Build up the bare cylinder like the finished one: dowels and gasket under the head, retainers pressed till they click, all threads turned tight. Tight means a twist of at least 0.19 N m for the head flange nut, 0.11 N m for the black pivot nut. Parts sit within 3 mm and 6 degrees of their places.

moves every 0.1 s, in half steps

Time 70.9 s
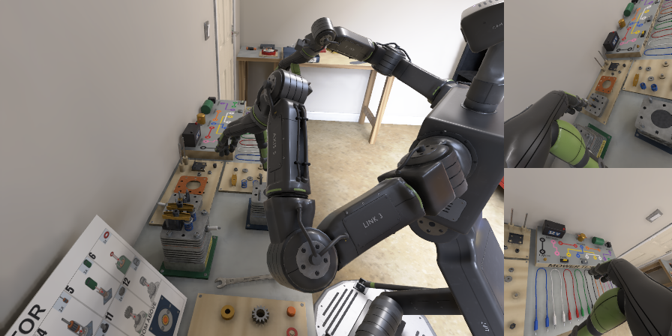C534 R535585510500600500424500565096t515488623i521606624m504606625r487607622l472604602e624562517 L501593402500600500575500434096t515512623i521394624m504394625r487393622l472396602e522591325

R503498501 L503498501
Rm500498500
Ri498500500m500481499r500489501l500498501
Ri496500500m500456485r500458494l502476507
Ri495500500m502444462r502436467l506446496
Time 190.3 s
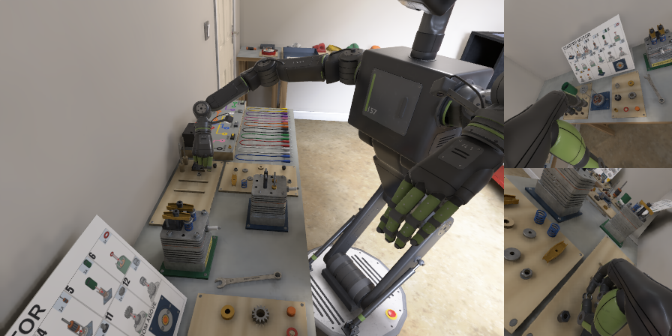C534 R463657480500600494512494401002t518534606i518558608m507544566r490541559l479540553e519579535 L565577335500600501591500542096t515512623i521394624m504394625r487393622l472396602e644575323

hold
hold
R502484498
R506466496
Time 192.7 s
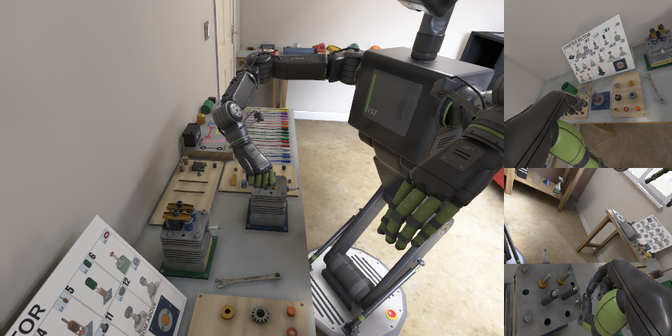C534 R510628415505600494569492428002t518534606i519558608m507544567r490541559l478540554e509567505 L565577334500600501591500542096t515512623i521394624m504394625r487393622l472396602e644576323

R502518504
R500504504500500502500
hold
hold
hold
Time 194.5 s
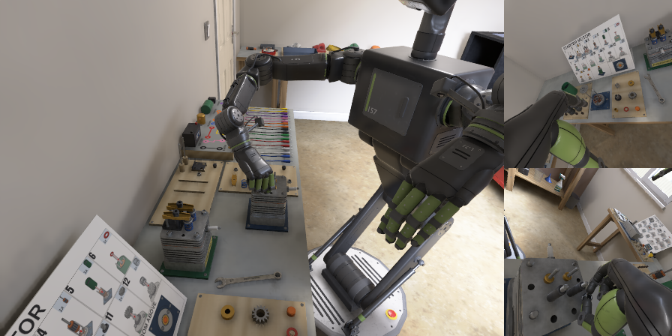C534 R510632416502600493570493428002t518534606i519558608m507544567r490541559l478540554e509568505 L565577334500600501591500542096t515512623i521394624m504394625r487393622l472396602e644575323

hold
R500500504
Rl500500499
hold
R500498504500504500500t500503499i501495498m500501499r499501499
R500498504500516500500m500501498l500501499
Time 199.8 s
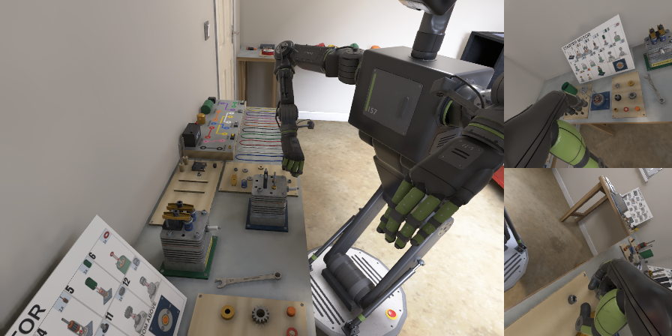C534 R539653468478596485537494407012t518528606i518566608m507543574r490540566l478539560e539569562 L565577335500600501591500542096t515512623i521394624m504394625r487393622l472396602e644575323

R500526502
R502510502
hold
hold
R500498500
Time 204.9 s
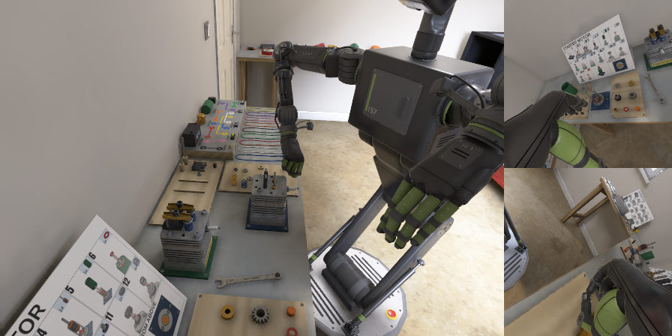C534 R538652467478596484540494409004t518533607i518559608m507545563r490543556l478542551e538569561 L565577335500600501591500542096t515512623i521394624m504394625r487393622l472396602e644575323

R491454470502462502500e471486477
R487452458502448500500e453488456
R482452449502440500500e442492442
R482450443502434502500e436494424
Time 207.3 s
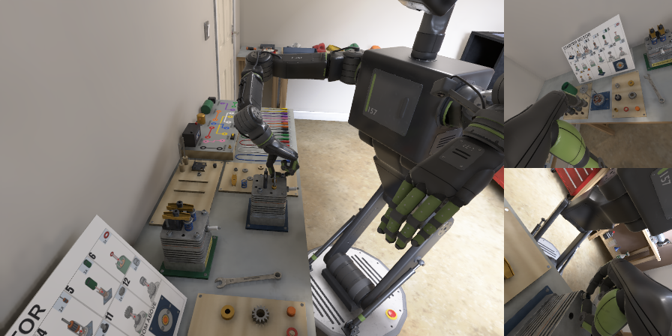C534 R529632434506597476599498516003t517533606i519557607m507545563r490543556l478542551e510567509 L565577334500600501591500542096t515512623i521394624m504394625r487393622l472396602e644575323

hold
hold
R500502502500516500500t500507497i501492497
R500502502500534500500e505498532
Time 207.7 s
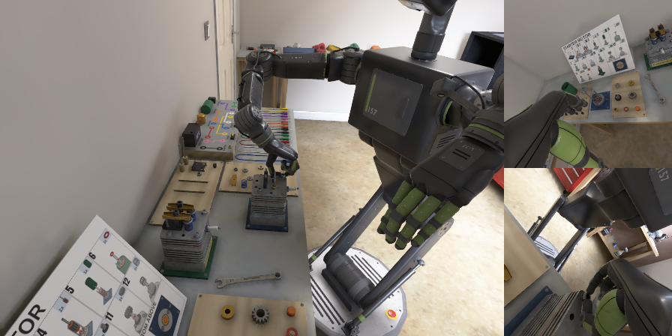C534 R529632434505597476600497508002t517534606i518557607m507545563r490543556l478542551e510567510 L565577334500600501591500542096t515512623i521394624m504394625r487393622l472396602e644575323

R500502502498552500500 Le500500500
R500504502498568500500e512492562
R500504504498582500500t501507496
R500504504500586500500e518478563
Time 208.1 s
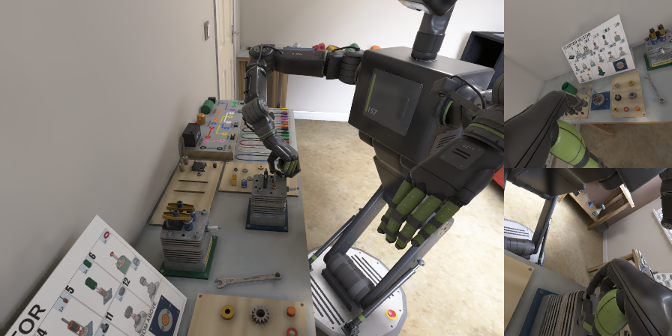C534 R528631433491597476590498457002t516534606i518557607m507545563r490543556l478542551e512565523 L565577334500600501591500542096t515512623i521394624m504394625r487393622l472396602e644575323

R500504504500576500500
R502504504498566500500e511460526
R502504504498560500500
R502504504498554498500
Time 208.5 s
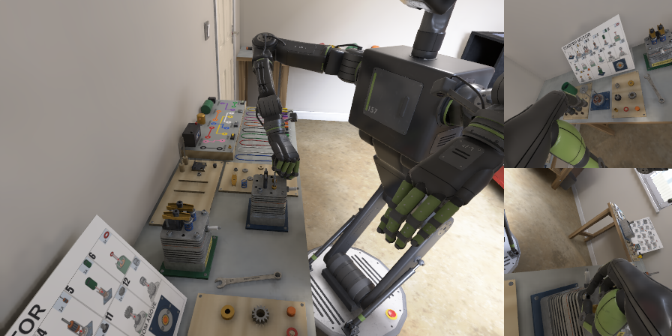C534 R527631434481596482560497420002t516534606i518557607m507545563r490543556l478542551e515556529 L565577335500600501591500542096t515512623i521394624m504394625r487393622l472396602e644575323

R504504506500548498500e504494510
R504504504500540500500e504526514
R504504504500522500500
hold
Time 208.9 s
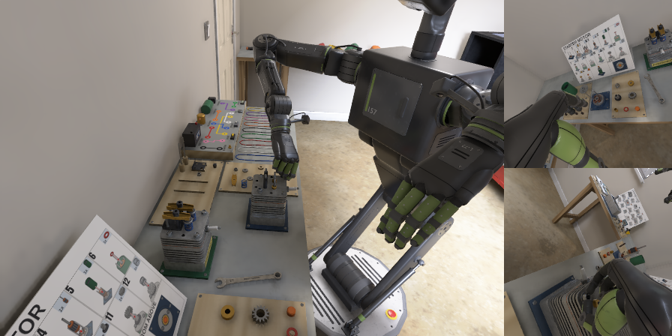C534 R527631434478596486540496408002t516534606i518557608m507545563r490543556l478542551e516558532 L565577335500600501591500542096t515512623i521394624m504394625r487393622l472396602e644575323

hold
R504504504500500500500
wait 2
Rt501505498i501495498
Rt500501500i500499500
Rt500498500i500502500
Rt500495501i499504500
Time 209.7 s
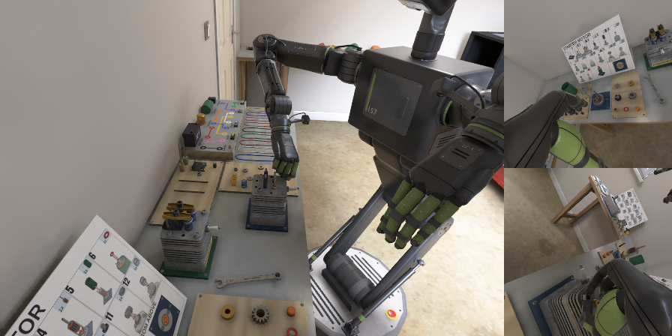C534 R527631434478596486540495408003t516533606i518558608m507545563r490543556l478542551e516558532 L565577335500600501591500542096t515512623i521394624m504394625r487393622l472396602e644575323

Rt500492500i499508500m500500502r500499501l500499501
R502500502t501492501i499508500m500499506r500499502l500500503
Rt501498500i499505500r500498506l500499504
Rm500500506r500499504
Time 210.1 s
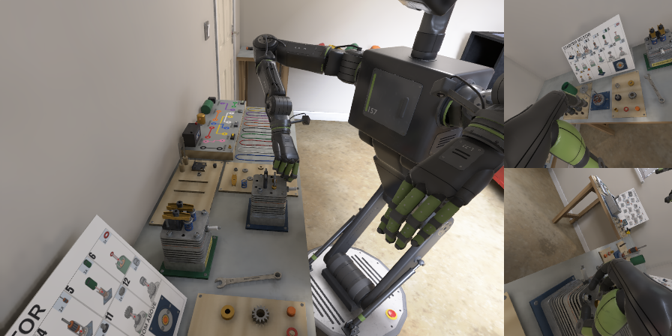C534 R528632434478597486540496408015t516525607i517566608m507544568r490542558l478541554e516558532 L565577334500600501591500542096t515512623i521394624m504394625r487393622l472396602e644575323

Rt501502500m500500506r500499507l501498505
Rr500499505
R502492502
R502478502l500500502
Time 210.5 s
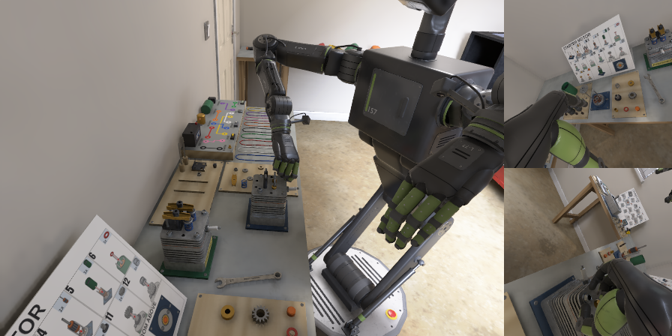C534 R528631434478597486540496408013t517527607i517566608m507544573r490540565l479539558e516558532 L565577334500600501591500542096t515512623i521394624m504394625r487393622l472396602e644575323

R498464506500502500500r500500501
R492460514500510498500
R479470531498522496500
R462496555496540492500l501500500
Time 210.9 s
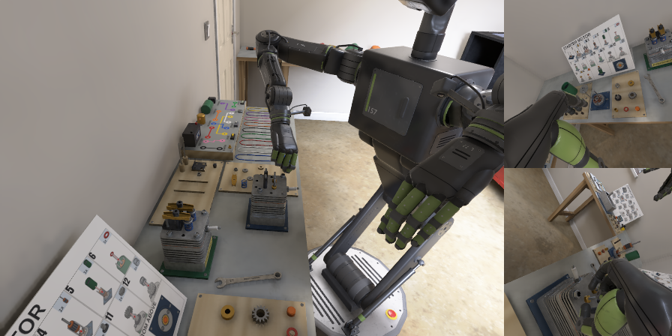C534 R525625437478597487532495405013t517527607i517566608m507544574r490540566l478539560e519555538 L565577334500600501591500542096t515512623i521394624m504394625r487393622l472396602e644575323

R448518574496554490500
R443528580496560488500
R443526580496560488500
R443526580496560490500
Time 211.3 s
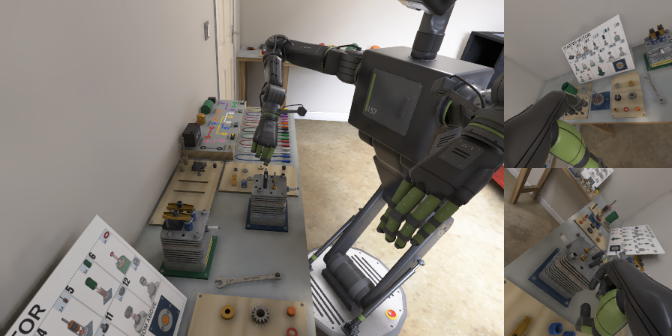C534 R513630454483598492489490401013t517527607i517566608m507544574r490540566l479539560e530562554 L565577335500600501591500542096t515512623i521394624m504394625r487393622l472396602e644575323

R444526578496560490500
R442528578496560490500
R442528578496560490500
R443526580496560488500
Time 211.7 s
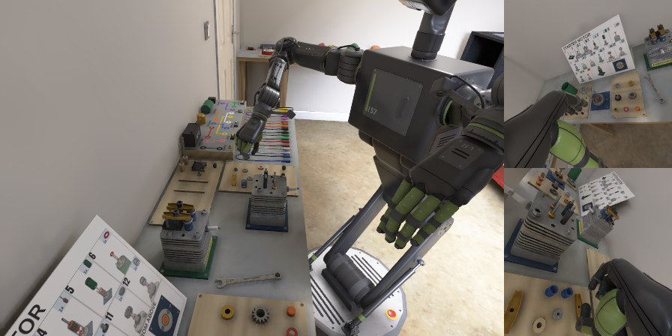C534 R501636471488599496446490416013t517527607i517566608m507544574r490540566l479539560e540565563 L565577335500600501591500542096t515512623i521394624m504394625r487393622l472396602e644575323

R444530578496558490500
R448542572498552492500
R462552553498542492500
R479560529498524496500e482508487
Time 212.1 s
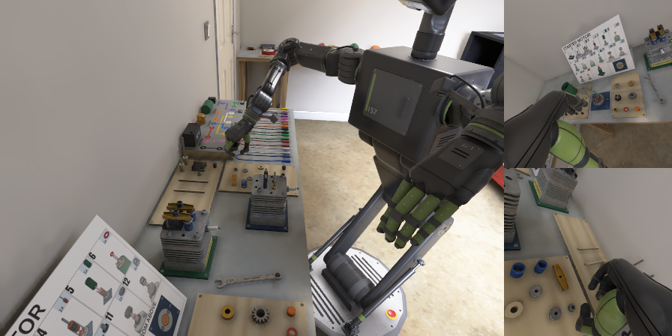C534 R490645486495600496418493444013t517527607i517566608m507544574r490540566l479539560e543567565 L565577335500600501591500542096t515512623i521394624m504394625r487393622l472396602e644575323

R494558508e477508483
R502544500
R504530500
R502510500
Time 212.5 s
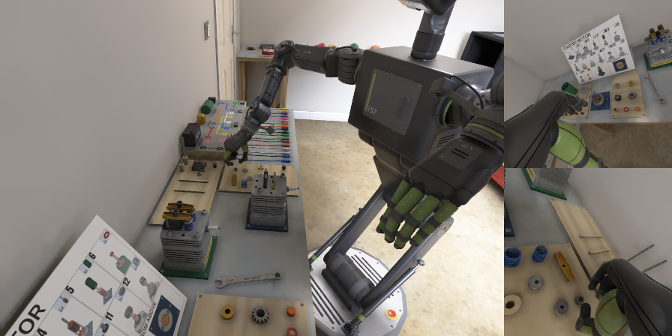C534 R489656487495600496416493446013t517527607i517566608m507544574r490540566l479539560e539569562 L565577335500600501591500542096t515512623i521394624m504394625r487393622l472396602e644575323

hold
hold
hold
hold
R500510498500498500500
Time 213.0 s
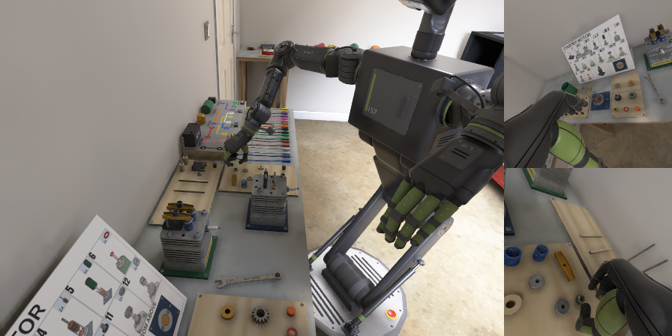C534 R489656487495600496416493446013t517527607i517566608m507544574r490540566l479539560e539569562 L565577335500600501591500542096t515512623i521394624m504394625r487393622l472396602e644575323

R500524498
R500528500502498498500
R500522500
R502512500
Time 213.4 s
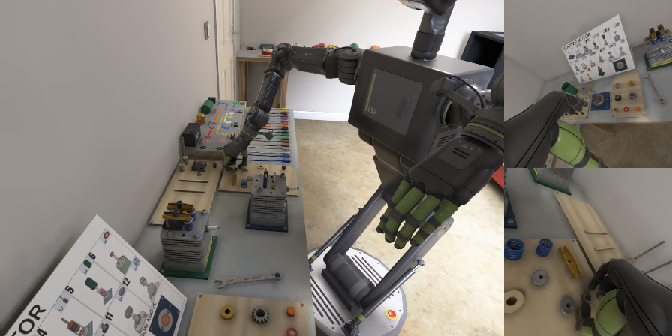C534 R488662486496600497417495445013t517527607i517566608m507544574r490540566l479539560e536571559 L565577335500600501591500542096t515512623i521394624m504394625r487393622l472396602e644575323

hold
hold
Rt501505500i501495500
hold
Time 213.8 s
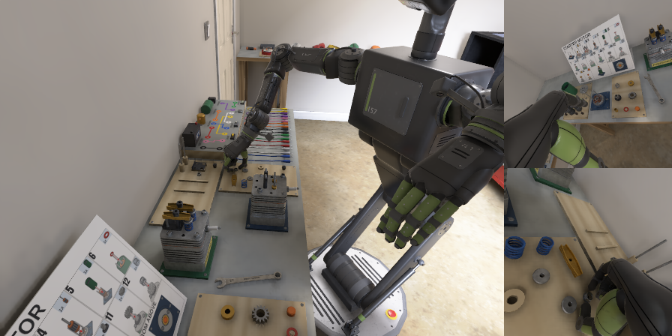C534 R488662486496600497417494445010t517529607i518564608m507544574r490540566l479539560e536571559 L565577335500600501591500542096t515512623i521394624m504394625r487393622l472396602e644575323

Ri501495500
Rt500502500i500495500
Ri500495500
Rt500498500i501495500
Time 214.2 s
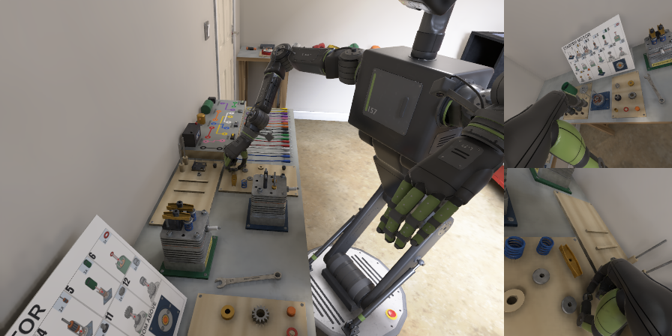C534 R488662486496600497417494445005t518532607i518559609m507544574r490540566l479539560e536571559 L565577335500600501591500542096t515512623i521394624m504394625r487393622l472396602e644575323

Rt500499499i500498499
Rt500503498i500497498m500500498r500500498l500500498
Rt501507497i501496497m500500497r500500497
Rt500506497l501500497
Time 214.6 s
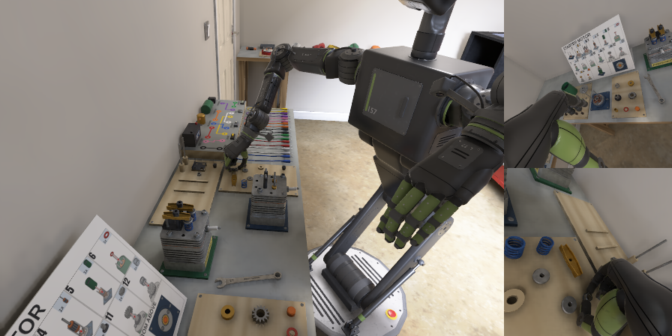C534 R488662486496600497417494445004t518532606i518559608m507544571r490540564l479539558e536571559 L565577335500600501591500542096t515512623i521394624m504394625r487393622l472396602e644575323

Rt500507497i501493496m500500497r500500497
Rm500500497r500500497l501500497
R502496502i501492496m500500497r500500497
R502490502
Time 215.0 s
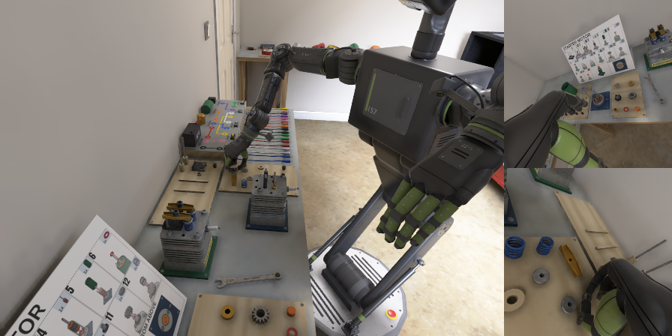C534 R488662486496600497417494445004t518533606i518559608m507544568r490540561l479539555e536571559 L565577335500600501591500542096t515512623i521394624m504394625r487393622l472396602e644575323

R502484500m500500497r500500497l500500498
R500482500
R500480502
R502476502m500500497r500501498l500501498
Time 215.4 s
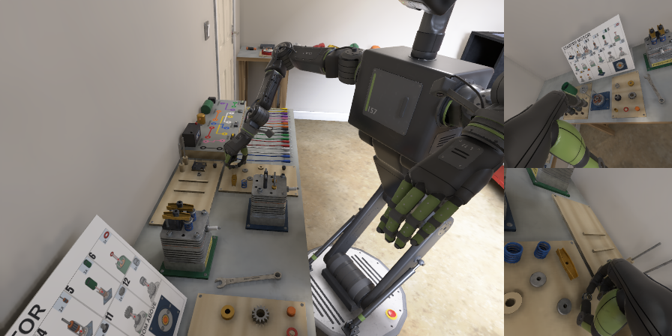C534 R488658486496600497417494445004t518533607i518559608m507544565r491540558l479540553e537570561 L565577335500600501591500542096t515512623i521394624m504394625r487393622l472396602e644575323

R502480500
R502490500
Rm500501499r499501499l500501499
hold
hold
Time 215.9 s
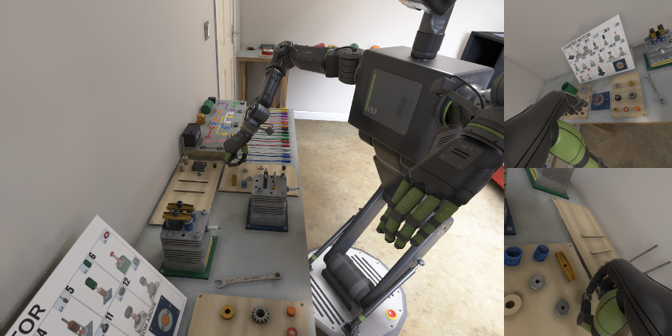C534 R488656486496600497417494445004t518533607i518559608m507545563r490541556l478541551e538569561 L565577335500600501591500542096t515512623i521394624m504394625r487393622l472396602e644575323

R502484498t499506497r500502499l500501500
R504470494
R511460482
R519458465
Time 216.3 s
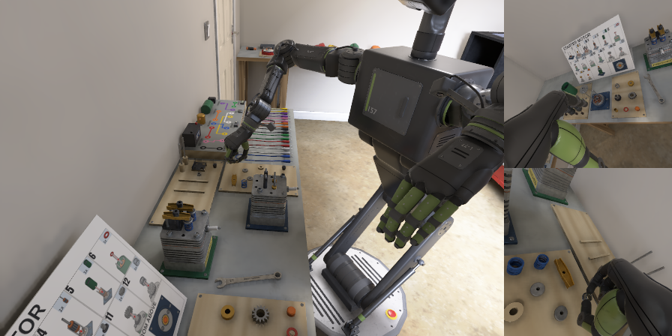C534 R490650483495600497417494445004t518533607i518559608m507545563r490543556l478542551e539568562 L565577335500600501591500542096t515512623i521394624m504394625r487393622l472396602e644575323

R526456447500500498500
R532456433502500498500e465492471
R534454425502498498500
R536454423502498498500
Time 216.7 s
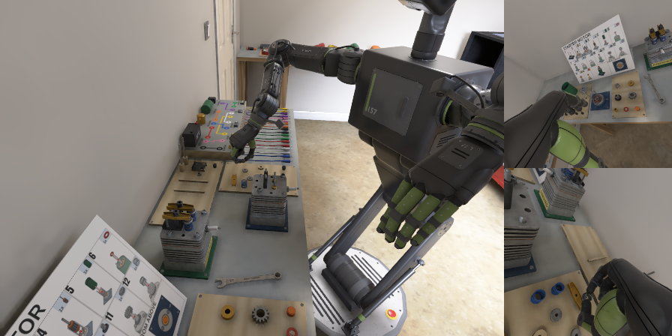C534 R496641469497600498417496444004t518533607i518559608m507545563r490543556l478542551e533567557 L565577335500600501591500542096t515512623i521394624m504394625r487393622l472396602e644575323

R536456423502500498500
R536456423502500498500
R536454425502500498500e450486430
R536454425502500498500e450478424
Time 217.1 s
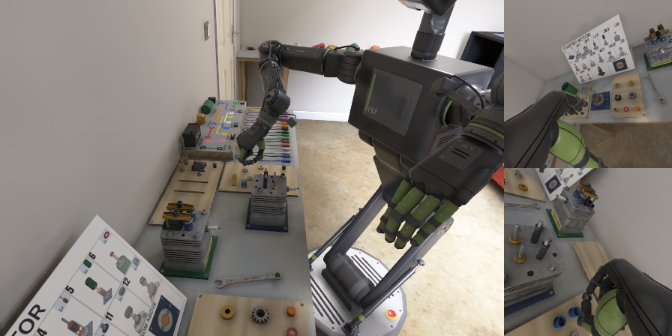C534 R504631452498600499417498444004t518533607i518559608m507545563r490543556l478542551e522565544 L565577335500600501591500542096t515512623i521394624m504394625r487393622l472396602e644575323

R534456425502498498500e455480419
R532462431e464480423
R526482447502500498500e472490439
R519504465 Le494502500
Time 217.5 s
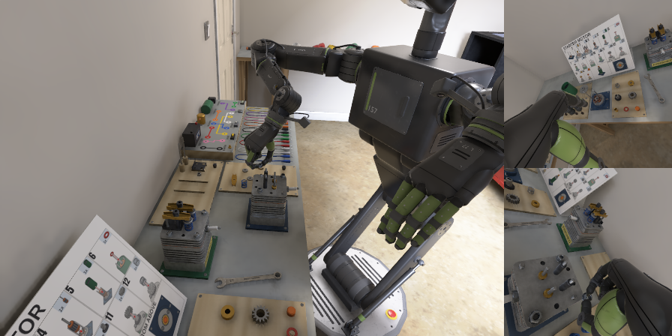C534 R511626438500600501417501444004t518533607i518559608m507545563r490543556l478542551e514561528 L565577334500600501591500542096t515512623i521394624m504394625r487393622l472396602e645574323

R509518484
R502524498
R500516502
hold
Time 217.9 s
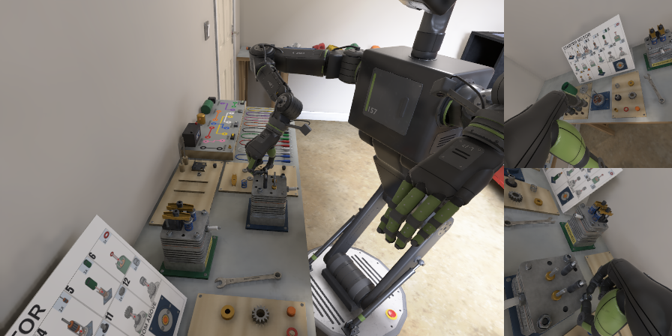C534 R511630437500600501417501444004t518533607i518559608m507545563r490543556l478542551e513564524 L565577335500600501591500542096t515512623i521394624m504394625r487393622l472396602e644575323

hold
hold
R502500502498500504500
R504500504498500506500
R504504504500500506500
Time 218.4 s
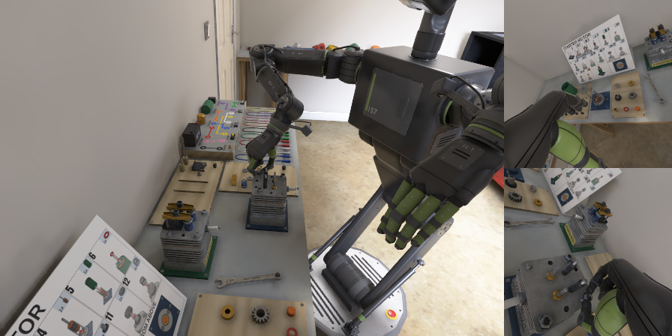C534 R511630437498600500417498444004t518533607i518559608m507545563r490543556l478542551e513565524 L565577334500600501591500542096t515512623i521394624m504394625r487393622l472396602e644575323

R502504502
R500506502
R500506502
hold
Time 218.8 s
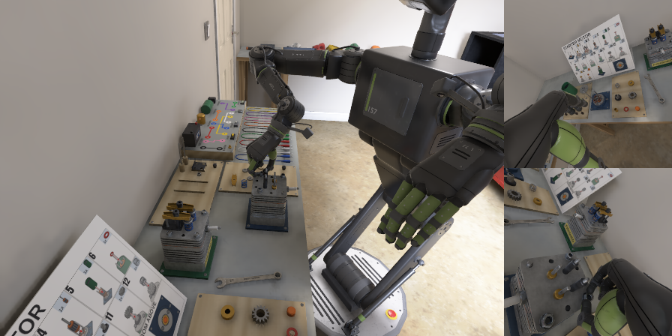C534 R511631437496600500417497444004t518533607i518559608m507545563r490543556l478542551e512566524 L565577334500600501591500542096t515512623i521394624m504394625r487393622l472396602e644575323

hold
R502502504500514500500i502491495
R504502504500532500500t500507497e491504466
R504500502500552500500
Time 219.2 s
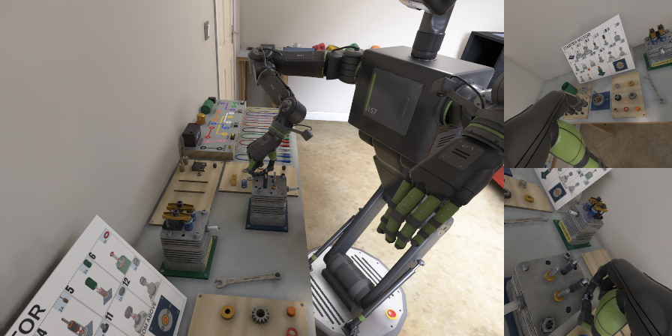C534 R511632437496600501411497454004t518533607i518559608m507545563r490543556l478542551e512566520 L565577335500600501591500542096t515512623i521394624m504394625r487393622l472396602e644575323

R504500502500568500500
R504500502500574500500
R506498502500574500500e492518430
R506496502498564500500e496496434
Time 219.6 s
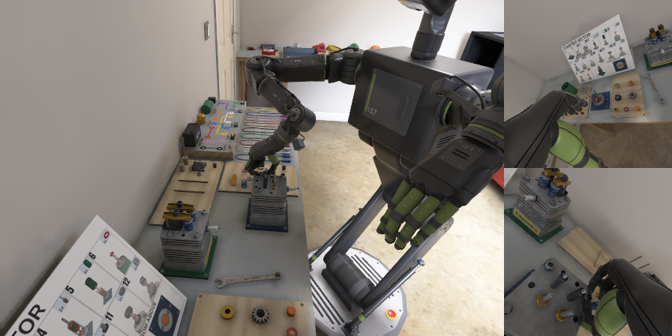C534 R511632437498600502400498505004t517533607i519559609m507545563r490543556l478542551e509571506 L565577334500600501591500542096t515512623i521394624m504394625r487393622l472396602e644575323

R506496502500550500500e496478446
R504496502500528500500
R504496502500510500500
hold
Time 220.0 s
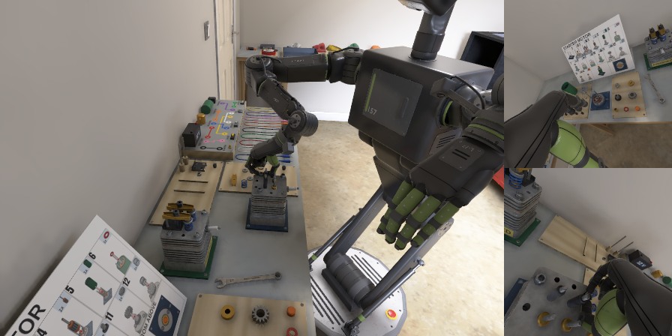C534 R512632437499600502404498528004t517533607i519559609m507545563r490543556l478542551e509568499 L565577334500600501591500542096t515512623i521394624m504394625r487393622l472396602e644575323

hold
Rt501505497i501493496
Rt500502499i500497499e500486494
Rt500499500i500501500
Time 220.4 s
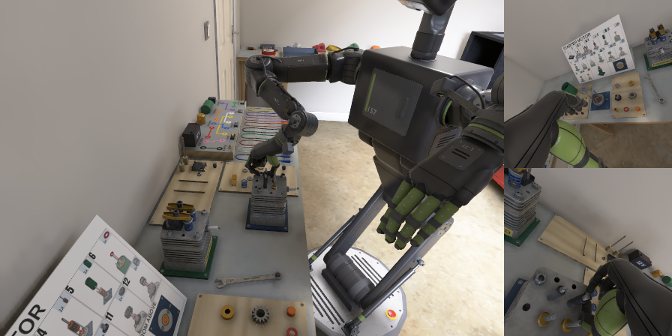C534 R512632437499600502404498528004t518533607i518559609m507545563r490543556l478542551e509567498 L565577334500600501591500542096t515512623i521394624m504394625r487393622l472396602e644575323

Rt500496501i500503500
Rt500494501i500505500
Rt500495500i499507499m500499505r500498504l501498503
Ri499505499m500499506r500499504l500499503
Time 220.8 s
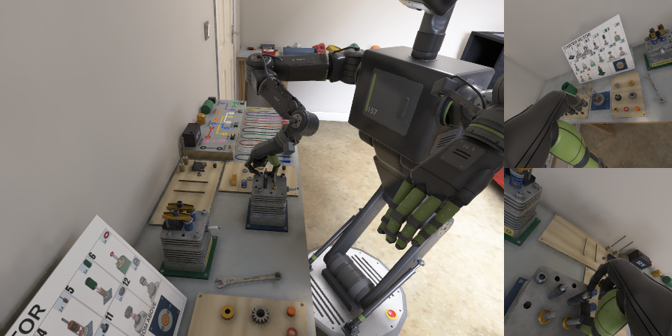C534 R512632437499600502404498528011t518528607i518564609m507544563r490542557l478542552e509567498 L565577334500600501591500542096t515512623i521394624m504394625r487393622l472396602e644575323

Ri499502499m499501507r500498507l500499504
Rm499500506l500499502
Rm500500505r500500504l501498504
R500496502m500499504r500500502l501499504
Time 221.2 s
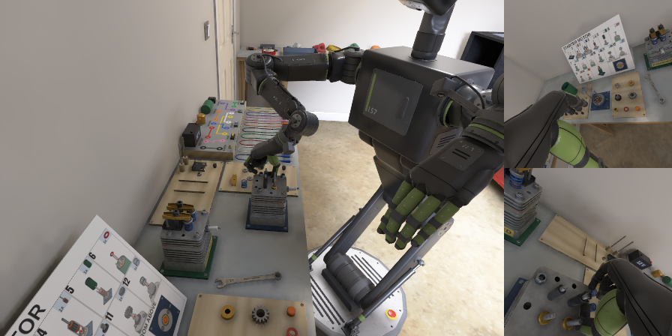C534 R512632437499600502404498528013t518527607i517567608m506544572r490540563l478540556e509567498 L565577334500600501591500542096t515512623i521394624m504394625r487393622l472396602e644575323

R500482502m500500502r500500502
R500468504l500500502
R492460510500496500500r500500502
R477466521502492502500r500500501e501470528
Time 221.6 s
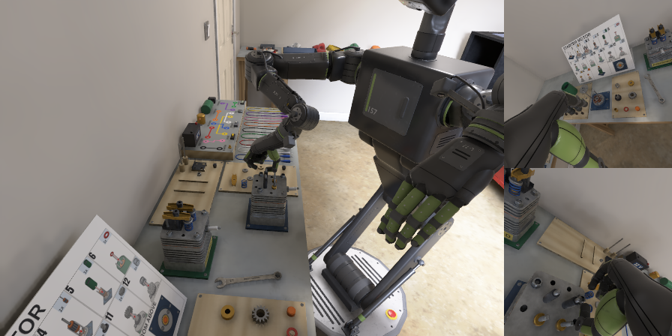C534 R511626438499600502404498527013t518527607i517567608m506544574r490540565l479539559e509564500 L565577334500600501591500542096t515512623i521394624m504394625r487393622l472396602e644575323

R453492538506484502500e502478554
R434518550508476502500e506494570
R424532556508472502500e510502578
R422534559508470504500e514502574
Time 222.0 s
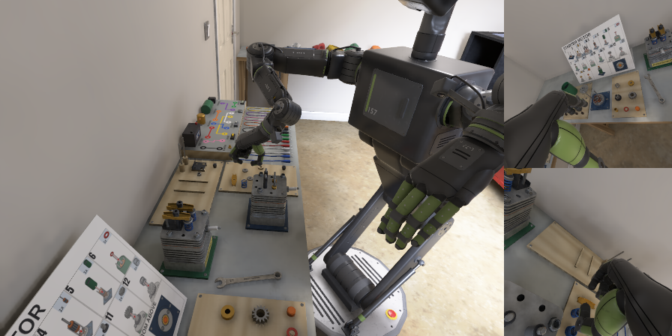C534 R498629447496600507401496511013t518527607i517567608m506544574r490540566l479539560e510561514 L565577334500600501591500542096t515512623i521394624m504394625r487393622l472396602e644575323

R424534558510470504500e516504568
R424532556510470504500e518506565
R424534556508472502500e520508561
R422534559508472502500e520506553
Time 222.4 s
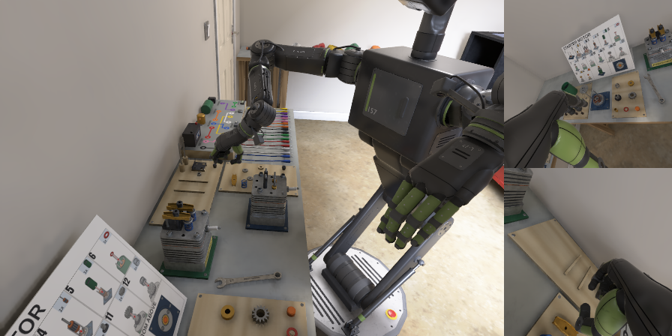C534 R480636459492599513401494488013t518527607i517567608m506544574r490540566l479539560e514562528 L565577334500600501591500542096t515512623i521394624m504394625r487393622l472396602e644575323

R424532556508470504500e517504541
R424532556508470504500e515506534
R424534556508472504500e515510526
R428534554508474504500e509512516
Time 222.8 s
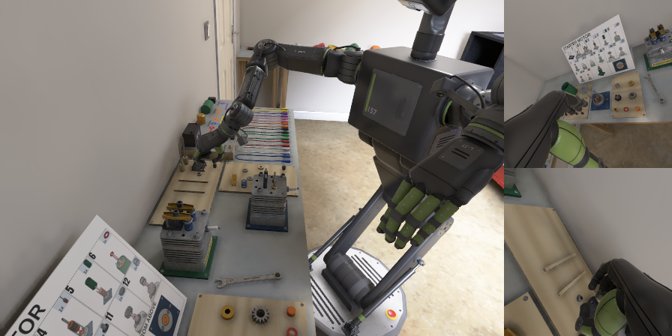C534 R463644471487597518406494466013t518527607i517567608m506544574r490540566l479539560e518563536 L565577335500600501591500542096t515512623i521394624m504394625r487393622l472396602e644575323

R443538542506480504500e502512504
R467544525504486502500e498516494
R486540510e494518486
R496528502
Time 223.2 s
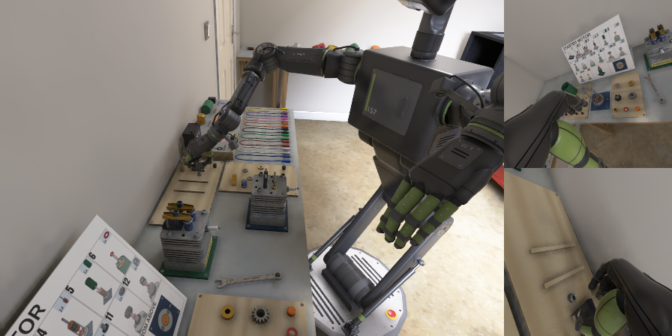C534 R454653478484597520411494456013t518527607i517567608m506544574r490540566l479539560e517566535 L565577335500600501591500542096t515512623i521394624m504394625r487393622l472396602e644575323

R502516500
hold
hold
hold
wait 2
